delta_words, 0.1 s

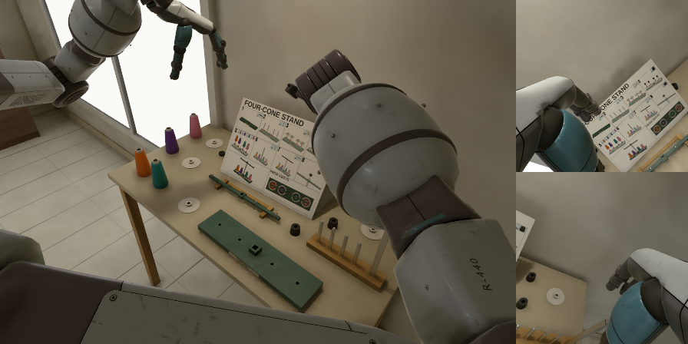R 222 422 559, 9 99 -5, 85 -5 52, 84, tips 21 -14 152, 22 127 153, 8 54 93. L -151 308 846, 0 100 0, -79 0 -61, 119, tips 21 14 152, 30 -130 154, 6 -130 154. Base. Camera 789, 1 61 79, 100 -1 0

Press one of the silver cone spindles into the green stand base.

R right 2 down 6 away 23 cw 1 tipright 1 close 13t500508501i500486501m500500500 L right 0 B500500500
